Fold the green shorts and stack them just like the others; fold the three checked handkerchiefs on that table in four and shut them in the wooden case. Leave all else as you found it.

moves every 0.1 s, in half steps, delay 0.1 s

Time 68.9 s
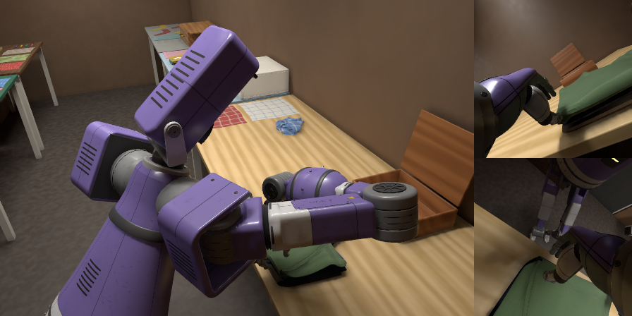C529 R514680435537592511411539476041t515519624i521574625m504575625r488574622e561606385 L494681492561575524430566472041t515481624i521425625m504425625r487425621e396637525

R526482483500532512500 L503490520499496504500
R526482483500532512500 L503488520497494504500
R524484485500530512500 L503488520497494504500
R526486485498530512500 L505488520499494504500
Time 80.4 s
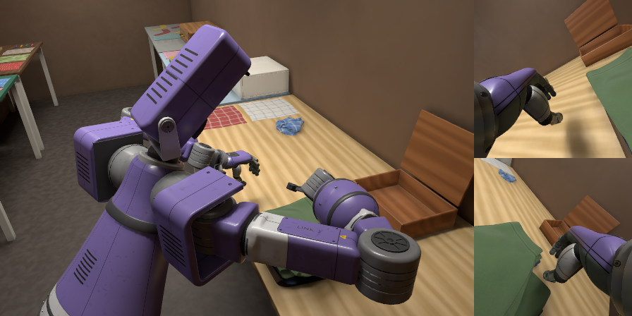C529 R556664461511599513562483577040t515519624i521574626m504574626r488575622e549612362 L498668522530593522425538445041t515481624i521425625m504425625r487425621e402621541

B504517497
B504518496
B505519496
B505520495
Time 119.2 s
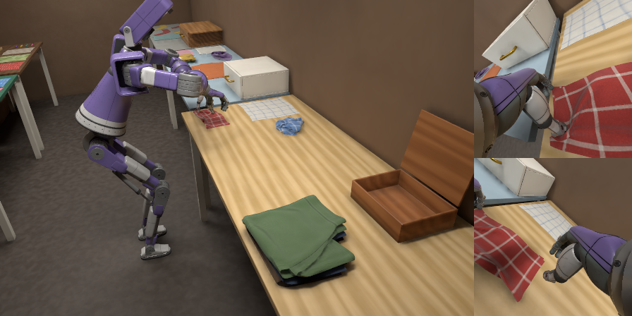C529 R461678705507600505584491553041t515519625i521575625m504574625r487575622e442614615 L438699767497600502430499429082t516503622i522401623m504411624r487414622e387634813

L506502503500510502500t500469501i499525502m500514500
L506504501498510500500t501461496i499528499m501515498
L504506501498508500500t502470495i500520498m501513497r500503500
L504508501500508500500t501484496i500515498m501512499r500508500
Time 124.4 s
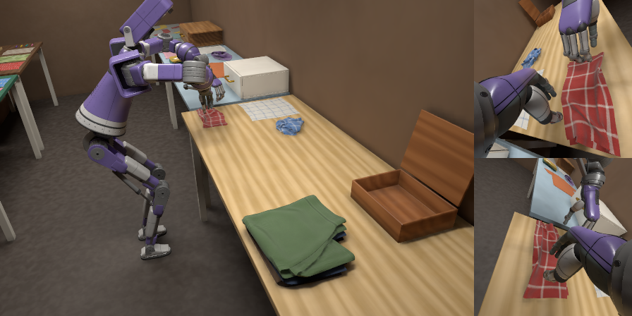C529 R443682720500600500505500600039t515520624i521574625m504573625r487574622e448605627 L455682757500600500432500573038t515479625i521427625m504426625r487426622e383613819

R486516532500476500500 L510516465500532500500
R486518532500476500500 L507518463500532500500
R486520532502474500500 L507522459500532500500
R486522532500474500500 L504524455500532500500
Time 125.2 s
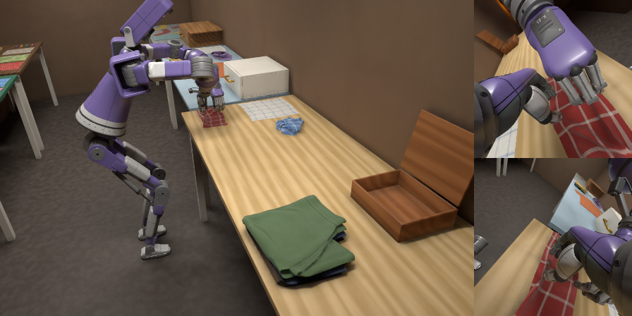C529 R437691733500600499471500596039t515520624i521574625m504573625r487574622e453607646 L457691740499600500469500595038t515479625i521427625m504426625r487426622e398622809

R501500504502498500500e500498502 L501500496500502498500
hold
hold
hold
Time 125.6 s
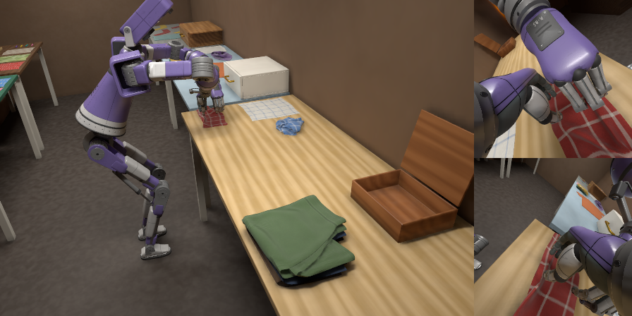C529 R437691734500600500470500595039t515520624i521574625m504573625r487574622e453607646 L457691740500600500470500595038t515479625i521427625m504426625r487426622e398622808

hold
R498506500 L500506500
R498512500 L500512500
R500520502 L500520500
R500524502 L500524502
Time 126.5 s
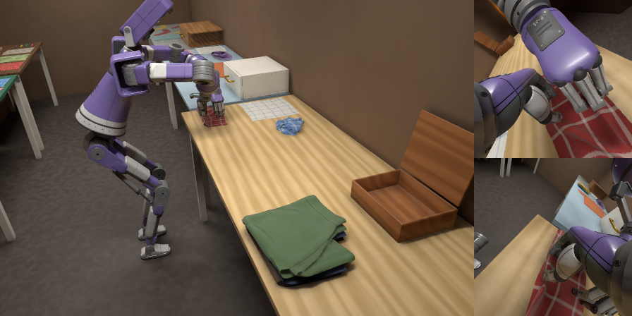C529 R437698734500600500470500595038t515520624i521574625m504573625r487574622e454612648 L457698740500600500470500595038t515479625i521427625m504426625r487426622e398626807

R500508500 L500508500
hold
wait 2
Rt500505500i500495500m500496501r500495500 Lt500493500i500505500m500504500r500505500
hold
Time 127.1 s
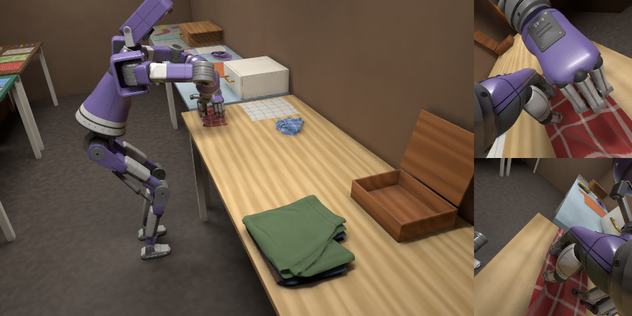C529 R437699734500600500470500596039t515520624i521573625m504573625r487574622e454613649 L457699740500600500470500595038t515480625i521427625m504427625r487426622e398627807

Ri500495500m500495500r500495500 Li500505500m500504500r500505500
Rt500505500i500495500m499494500r500495500 Lt500494500i500505500m500504501r500505500
Rt500505500i500495500r500495500 Lt500494500i500505500m500504501r500505500
Rt500505500i500495500m500495500r500495500 Lt500494500i500505500m500505500r500505500
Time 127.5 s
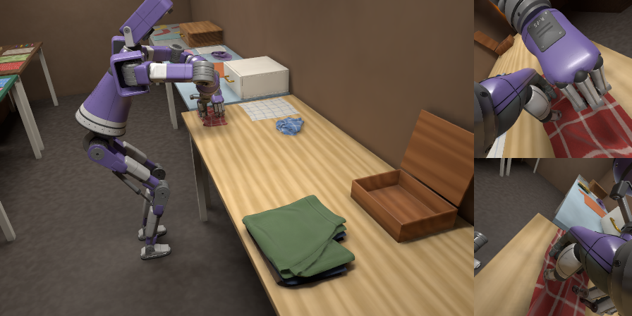C529 R437699734500600500470500595028t515524625i521567626m504567625r487567622e454613649 L457699740500600500470500595027t515474625i521433626m504432625r487433622e398627807

Rt500506500i500494500m500495500r500495500 Lt500494500i500506500m500506500r500505500
Rt500506500i500494500m500495500r500495500 Lt500494500i500506500m500505500r500505500
Rt501506500i500494500m500495500r500495500 Lt500493500i500506500m500505500r500505500
Rt501506500i500494500m500494500r500495500 Lt500493500i500506500m500505500r500505500
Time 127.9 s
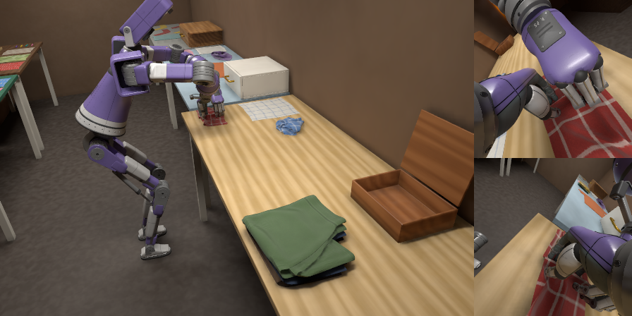C529 R437699734500600500470500595016t514529625i521560626m504561626r487561622e454613649 L457699740500600500470500595014t514468625i521440626m504439626r487440622e398627807

Rt501507500i500494500m500494500r500495500 Lt501493499i500506500m500505500r500505500
Rt500507500i500493500m500494500r500494500 Lt501492499i500507500m500505500r500505500
Rt500504499i500493499m500494499r500494500 Lt501492499i500507499m500506500r500506500
Rt500503499i500491498m500493499r500494500 Li500508498m500506499r500506500
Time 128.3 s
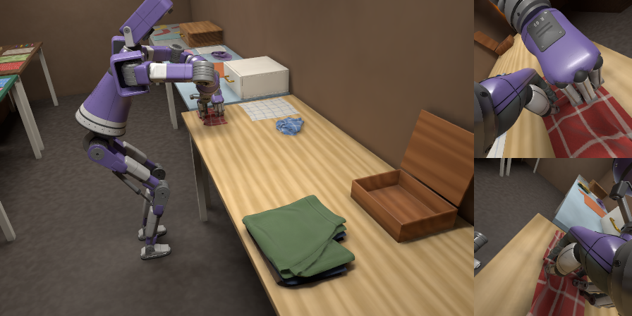C529 R437698734500600500470500595008t515532626i521555627m504555626r487554622e454613649 L457698740501600500470500595003t515462625i521446627m504444626r487446622e398627807

Ri500495498m500493499r500494500 Lt500497499m500506499r500506500
Rm500493499 Lm500507499
Rt502517495i499492497m501497498r500497499 Li499503499
Rt503528490i498487495m501496497 Lt501489497i499505498m500502498
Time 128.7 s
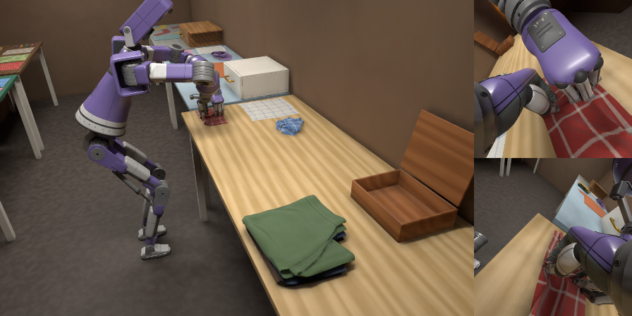C529 R437699734500600500470500595002t514532625i521549625m503548626r487548622e454613649 L457698740501600500470500595000t515464626i522449626m504449626r487452622e398627807

Rt505536484i497482492m501493495 Lt502476492i498512496m500505497
Ri498481491 Lt504466485i498518492m501508495
Rt505535484m501491495 Lt505463482i498521490m501510494
Rt505536483i497481490m501490495
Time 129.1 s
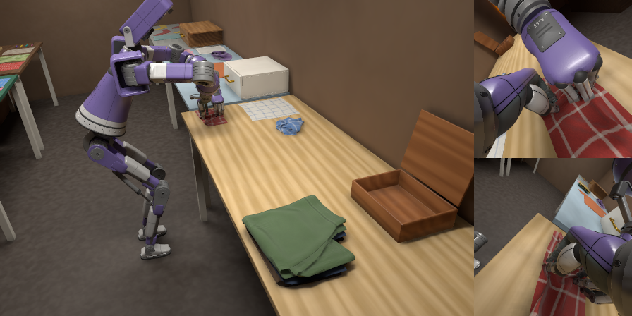C529 R437699734500600501470500595000t514535625i521548625m504550625r487548621e454613649 L457698740501600500470500595000t515462625i522448626m504448626r487453622e398627807

hold
hold
hold
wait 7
R500490498 L500492502e502488502
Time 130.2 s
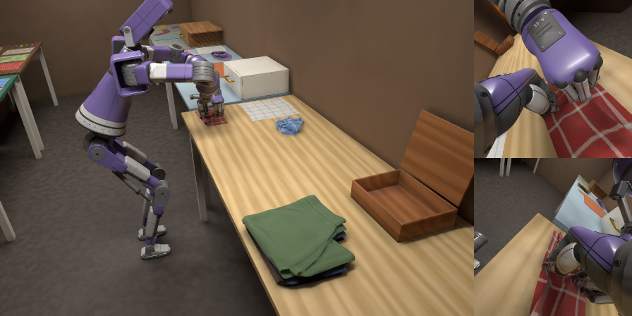C529 R437699734500600501470499595000t514536625i522549625m502549625r487548621e454613649 L457699740500600500470500595000t515462625i522448626m504448625r487453622e398627807

R502472500 L502474502
R504450501 L506450501
R506434501e496460488 L506434501
R508428503 L508426503
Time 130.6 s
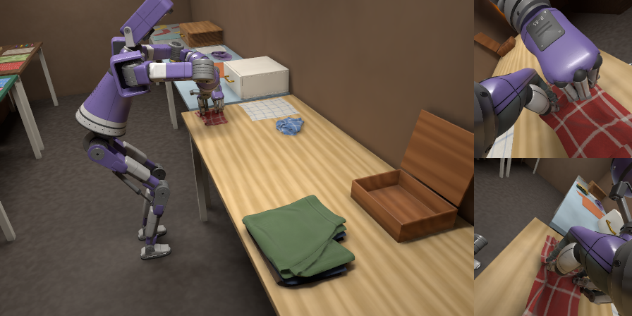C529 R438689735500600500470500595000t514537625i522550625m502548625r487548621e453607646 L458689740500600500470500595000t515461625i522448626m504448625r487453622e398621808

R511430505 L511428507
R515430506 L515430508
R519430510 L519432508e506464497
R522432511 L523432509e507464495
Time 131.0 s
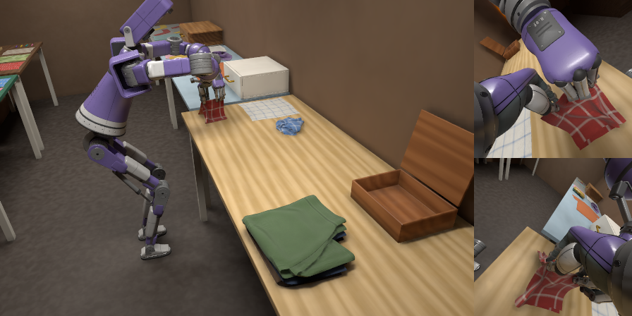C529 R441673736500600500470500595000t514537625i522550625m502548625r487547621e452601644 L461673742500600500470500595000t515461625i522448626m504448625r487453622e398614809

R524432511 L526432511e509468493
R526436511 L526436513
R532436514e497478508 L530436514
R537442518e498478514 L537442518
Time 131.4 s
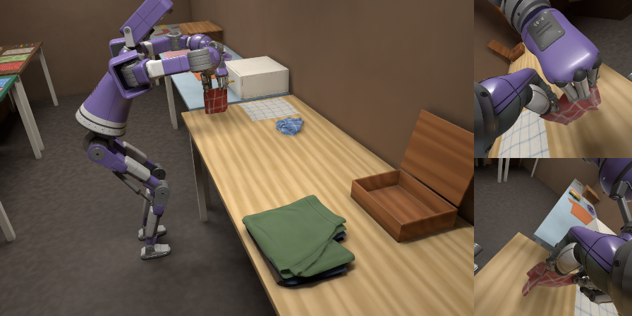C529 R447659739500600500470500595000t514537625i522550625m502548625r487547621e451596644 L467659744500600500470500595000t515461625i522448626m504448625r487453622e400608807

R541444521 L543446521
R545452522 L547454524
R550460526 L550458526
R543474523 L541472523m501510495
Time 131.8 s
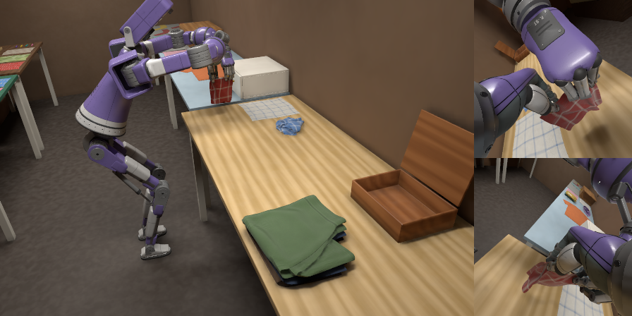C529 R457648744500600500470500595000t514537625i522550625m502548625r487547621e452594650 L477648749500600500470500595000t515461625i522448626m504448625r487453622e405604801

R532486516 L532486516
R517494508 L517496508
R504498503
hold
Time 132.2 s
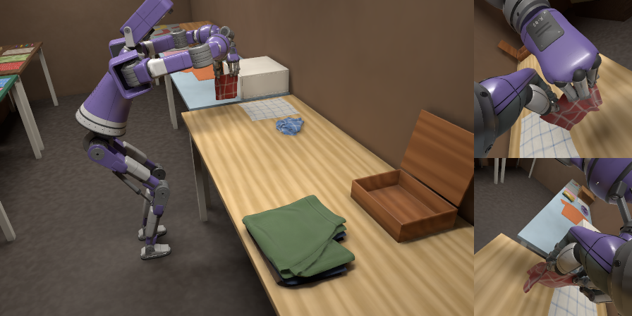C529 R462645746500600500470500595000t514537625i522550625m502548625r487547621e452595653 L481646752500600500470500595000t515461625i522448626m504448625r487453622e408604798

hold
hold
hold
hold
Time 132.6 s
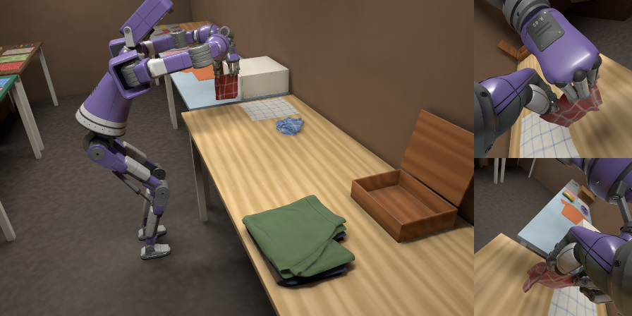C529 R462646746500600500470500595000t514537625i522550625m502548625r487547621e452595653 L481646752500600500470500595000t515461625i522448626m504448625r487453622e408604798

hold
hold
hold
hold
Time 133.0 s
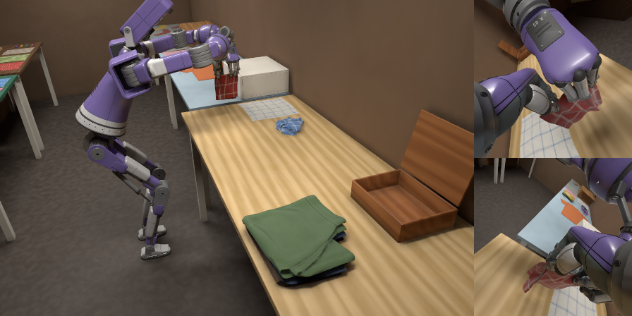C529 R462646746500600500470500595000t514537625i522550625m502548625r487547621e452595653 L481646752500600500470500595000t515461625i522448626m504448625r487453622e408604798

hold
hold
hold
hold
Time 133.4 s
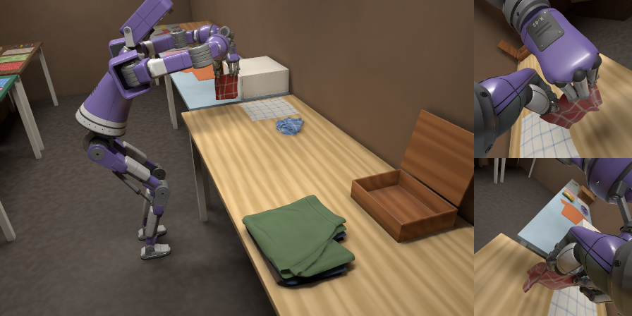C529 R462646746500600500470500595000t514537625i522550625m502548625r487547621e452595653 L481646752500600500470500595000t515461625i522448626m504448625r487453622e408604798

hold
B500498500
B501496500
B501495500
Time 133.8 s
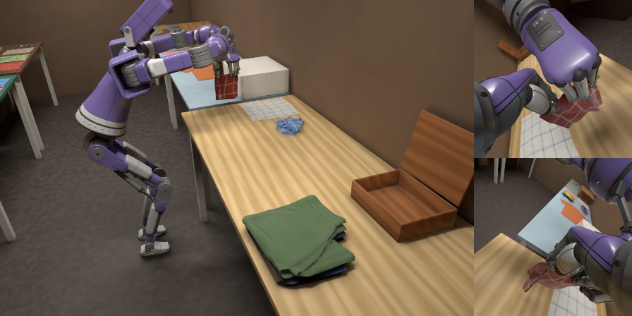C529 R462646745500600500470500595000t514537625i522550625m502548625r487547621e453595652 L481646751500600500470500595000t515461625i522448626m504448625r487453622e408604798

L502500500 B502494500
B502493500
B502491500
B502489500
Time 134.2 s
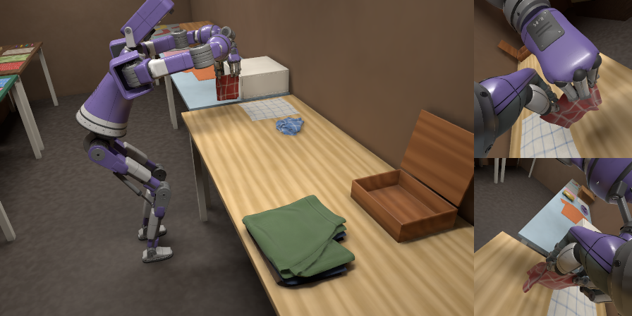C529 R464646743500600500470500595000t514537625i522550625m502548625r487547621e454595649 L483646748500600500470500595000t515461625i522448626m504448625r487453622e410604795

B503488500
B504487500
B504486500
B504484500
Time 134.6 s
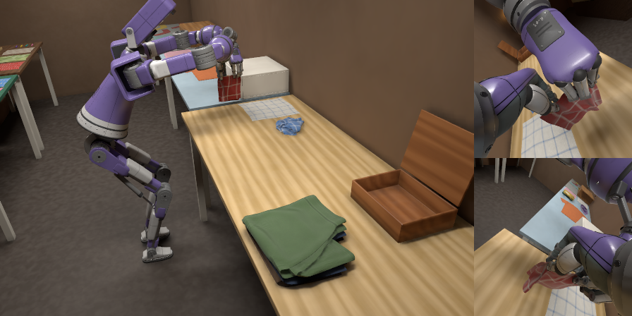C529 R467646738500600500470500595000t514537625i522550625m502548625r487547621e457595644 L487646743500600500470500595000t515461625i522448626m504448625r487453622e413604790

B504482500
B504481500
B505481500
B505479500
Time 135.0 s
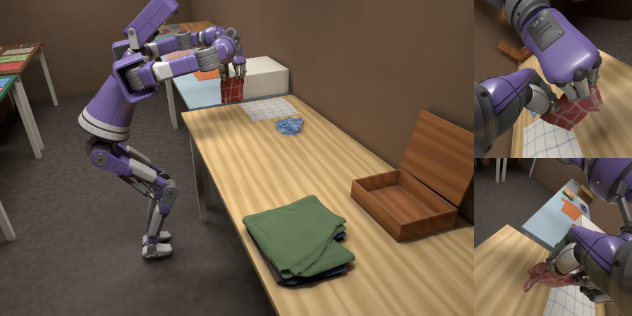C529 R471646730500600500470500595000t514537625i522550625m502548625r487547621e462595637 L491646736500600500470500595000t515461625i522448626m504448625r487453622e417604782

B505478500
B506476500
B506475500
B506474500
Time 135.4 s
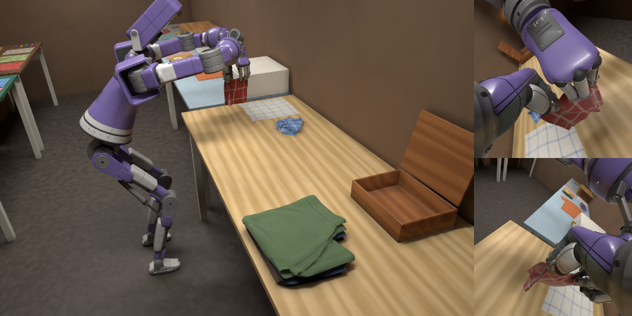C529 R477646721500600500470500595000t514537625i522550625m502548625r487547621e467595628 L496646727500600500470500595000t515461625i522448626m504448625r487453622e423604773

B507473500
B507472500
B507471500
B507469500
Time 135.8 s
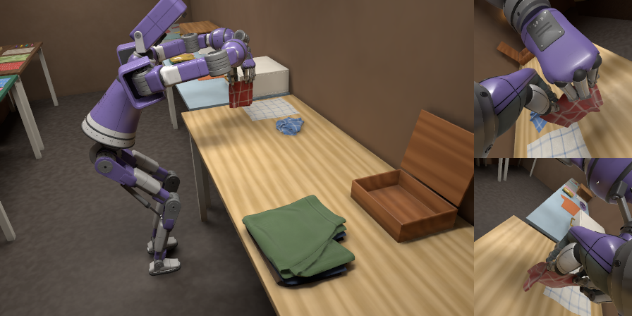C529 R484646710500600500470500595000t514537625i522550625m502548625r487547621e474595617 L503646716500600500470500595000t515461625i522448626m504448625r487453622e430604762

B508469500
B508468500
B508467500
B508466500
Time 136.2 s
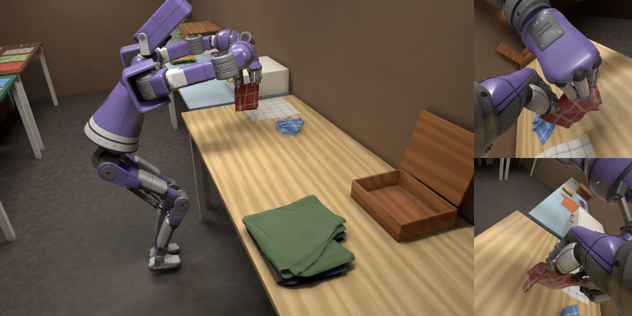C529 R491646698500600500470500595000t514537625i522550625m502548625r487547621e481595605 L511646704500600500470500595000t515461625i522448626m504448625r487453622e437604750

B509465500
B509465500
B508465500
B509463500
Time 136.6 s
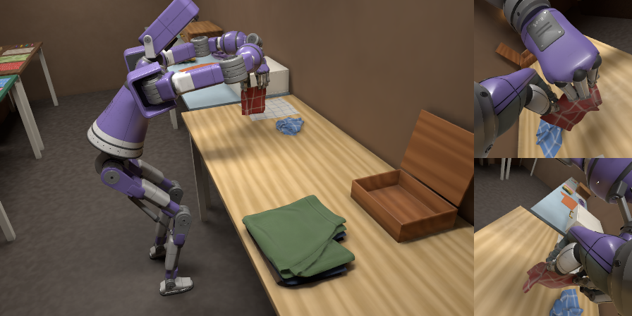C529 R499646684500600500470500595000t514537625i522550625m502548625r487547621e490595591 L519646690500600500470500595000t515461625i522448626m504448625r487453622e445604736

B509463500
B509461500
B509462500
B510462500
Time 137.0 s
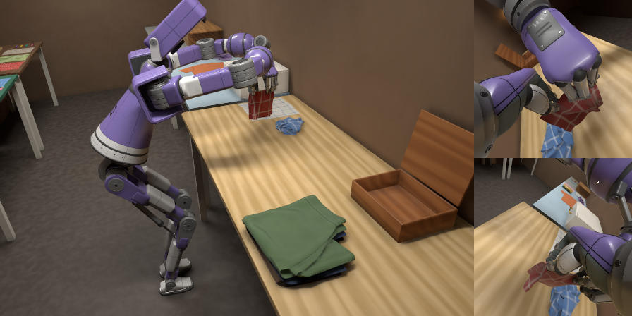C529 R508646669500600500470500595000t514537625i522550625m502548625r487547621e499595576 L528646675500600500470500595000t515461625i522448626m504448625r487453622e454604721

B510461500
B509460500
B509460500
B510460500
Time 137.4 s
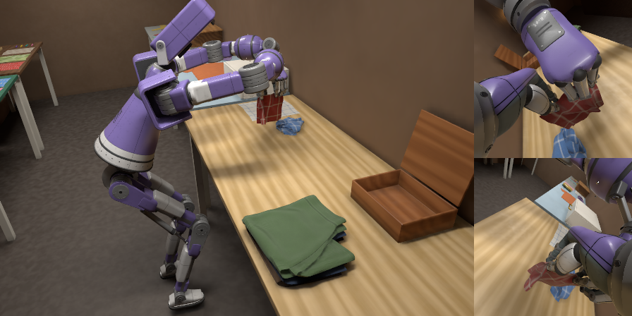C529 R518646653500600500470500595000t514537625i522550625m502548625r487547621e508595560 L537646659500600500470500595000t515461625i522448626m504448625r487453622e464604706

B510460500
B510460500
B510459500
B510459500
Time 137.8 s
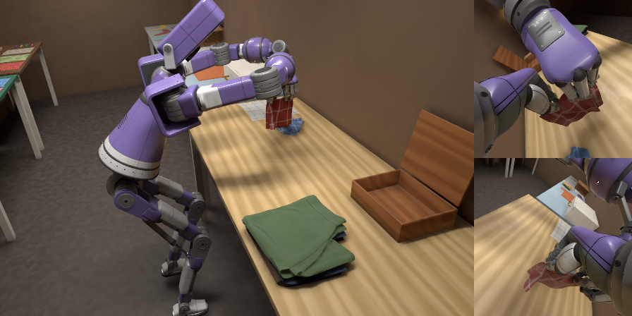C529 R527646638500600500470500595000t514537625i522550625m502548625r487547621e518595545 L547646644500600500470500595000t515461625i522448626m504448625r487453622e473604690

B510459500
B510460500
B510460500
B510459500
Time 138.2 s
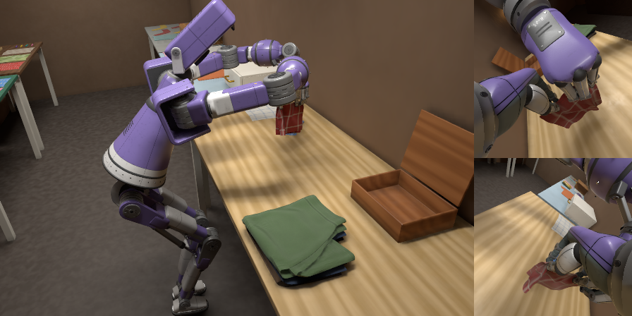C529 R537646622500600500470500595000t514537625i522550625m502548625r487547621e527595529 L556646628500600500470500595000t515461625i522448626m504448625r487453622e483604674

B510459500
B509461500
B510460500
B510460500
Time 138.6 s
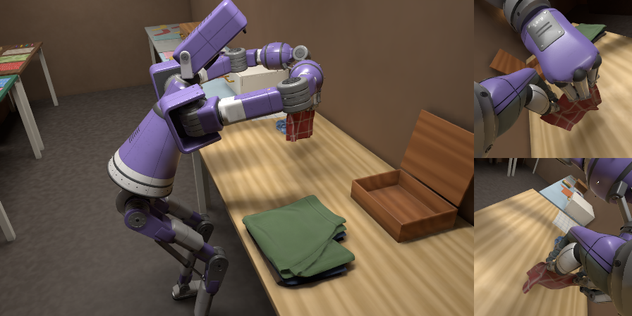C529 R546646607500600500470500595000t514537625i522550625m502548625r487547621e537595513 L566646612500600500470500595000t515461625i522448626m504448625r487453622e492604659

B509462500
B509462500
B509463500
B509463500
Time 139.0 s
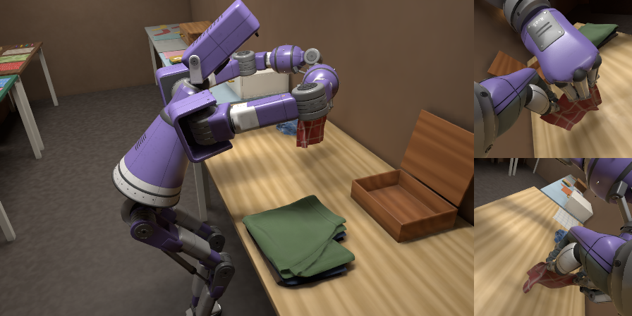C529 R555646592500600500470500595000t514537625i522550625m502548625r487547621e546595498 L575646597500600500470500595000t515461625i522448626m504448625r487453622e501604644

B509464500
B509463500
B509465500
B508466500
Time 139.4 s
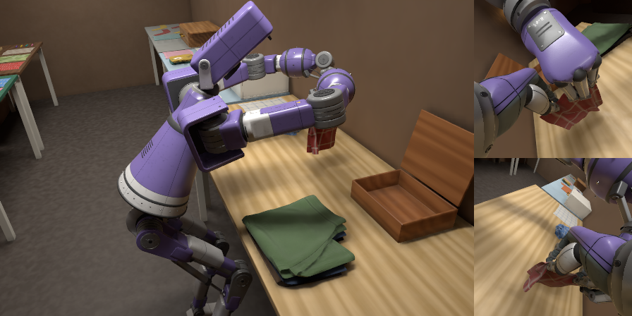C529 R564646577500600500470500595000t514537625i522550625m502548625r487547621e554595484 L584646583500600500470500595000t515461625i522448626m504448625r487453622e510604630

B508467500
B508467500
B508468500
B508469500
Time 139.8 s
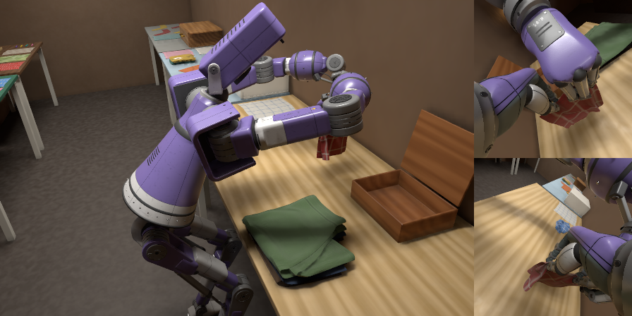C529 R572646564500600500470500595000t514537625i522550625m502548625r487547621e562595471 L591646570500600500470500595000t515461625i522448626m504448625r487453622e518604617

B507470500
B507471500
B507472500
B506474500
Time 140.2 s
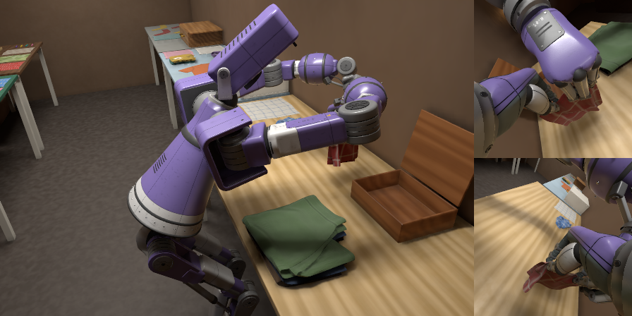C529 R579646553500600500470500595000t514537625i522550625m502548625r487547621e569595460 L598646559500600500470500595000t515461625i522448626m504448625r487453622e525604605

B506475500
B506475501
B506476500
B505478500
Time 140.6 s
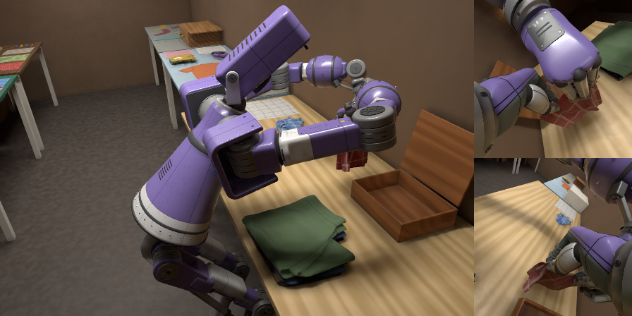C529 R585646543500600500470500595000t514537625i522550625m502548625r487547621e575595450 L604646549500600500470500595000t515461625i522448626m504448625r487453622e531604596

B505479500
B505481500
B505482500
B504483500
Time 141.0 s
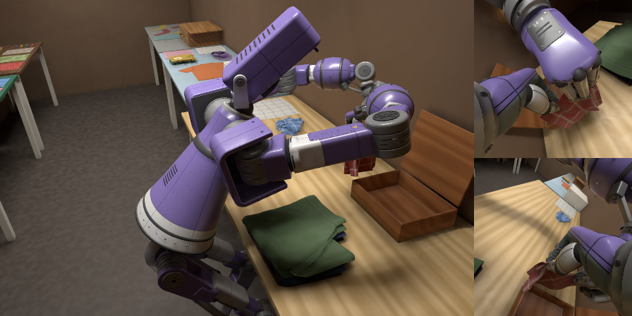C529 R589646536500600500470500595000t514537625i522550625m502548625r487547621e580595443 L609646541500600500470500595000t515461625i522448626m504448625r487453622e535604588

B504484500
B503485500
B503487500
B503489500
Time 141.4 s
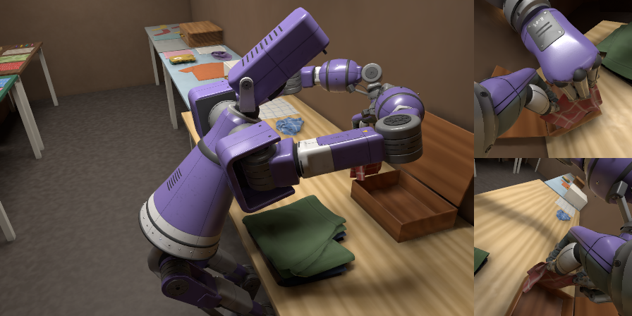C529 R593646530500600500470500595000t514537625i522550625m502548625r487547621e583595437 L612646536500600500470500595000t515461625i522448626m504448625r487453622e539604582

B503490500
B502491500
B502492500
B501494500
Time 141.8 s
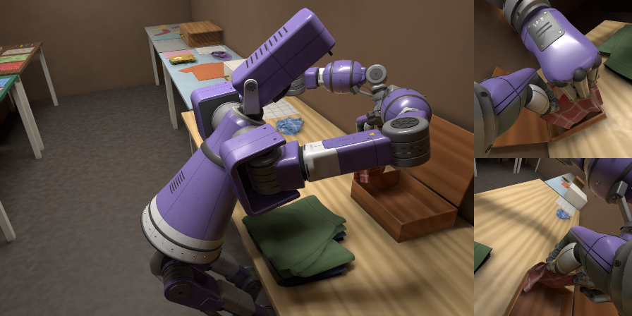C529 R595646526500600500470500595000t514537625i522550625m502548625r487547621e585595433 L614646532500600500470500595000t515461625i522448626m504448625r487453622e541604579

B501496500
B501497500
hold
hold
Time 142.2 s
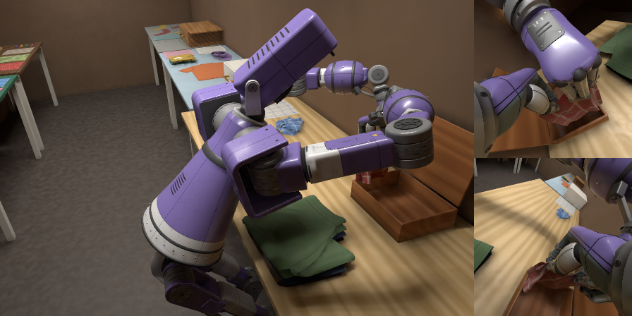C529 R596646525500600500470500595000t514537625i522550625m502548625r487547621e586595432 L615646531500600500470500595000t515461625i522448626m504448625r487453622e542604577

hold
hold
hold
hold
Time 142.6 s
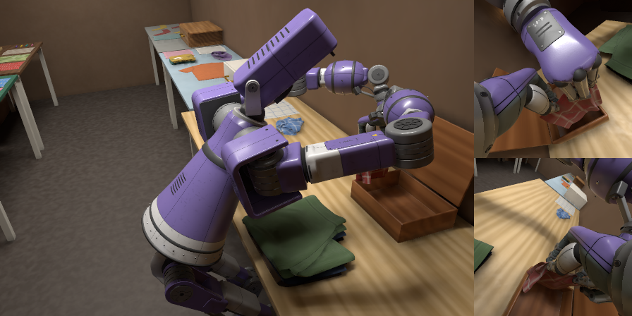C529 R596646525500600500470500595000t514537625i522550625m502548625r487547621e586595432 L615646531500600500470500595000t515461625i522448626m504448625r487453622e542604577

hold
hold
hold
hold
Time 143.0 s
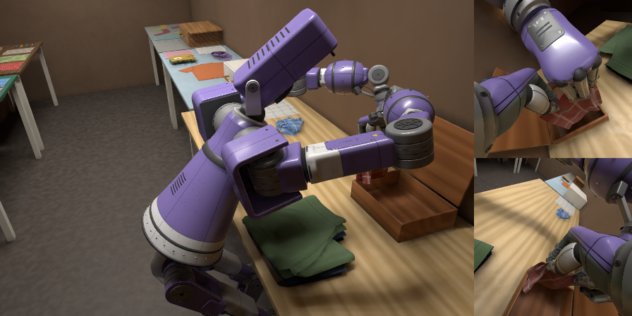C529 R596646525500600500470500595000t514537625i522550625m502548625r487547621e586595432 L615646531500600500470500595000t515461625i522448626m504448625r487453622e542604577

hold
hold
hold
hold
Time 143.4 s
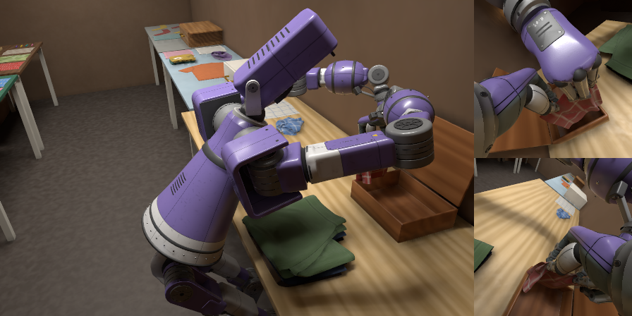C529 R596646525500600500470500595000t514537625i522550625m502548625r487547621e586595432 L615646531500600500470500595000t515461625i522448626m504448625r487453622e542604577

hold
R508504503500500498500 L508504503502500498500
R517512508501500496500 L517512508501500496500
R526522513503500492500 L526522513501500492500
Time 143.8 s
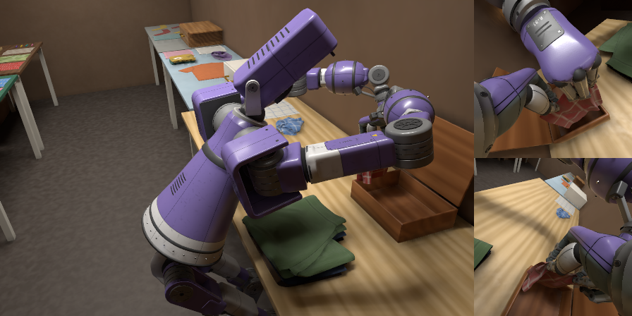C529 R597647526501600501470500595000t514537625i522550625m502548625r487547621e586596433 L617647532502600501470500595000t515461625i522448626m504448625r487453622e542605577

R530532514503500490500 L528532515503500490500
R524540513503500490500 L524540513505500489500
R515544510503502490500 L517544510505500489500
R511548507505500489500e502514502 L511550507503500490500
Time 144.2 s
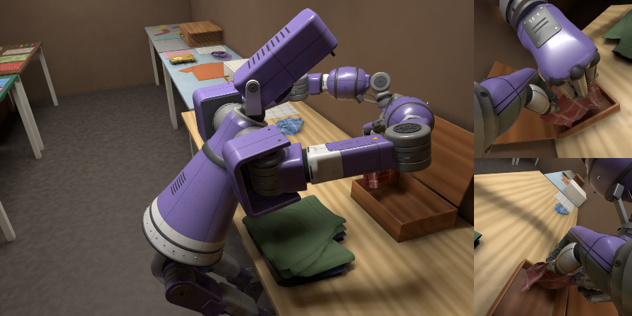C529 R603655529509600503470500596000t514537625i522550625m502548625r487547621e587600435 L622655535509600503470500595000t515461625i522448626m504448625r487453622e543609576

R506552503503500490500 L507552505503500492500
R502550502503500492500 L504552501503500492500
R502548498503500492500 L504548498503500492500e495518507
R508540481 L506540483
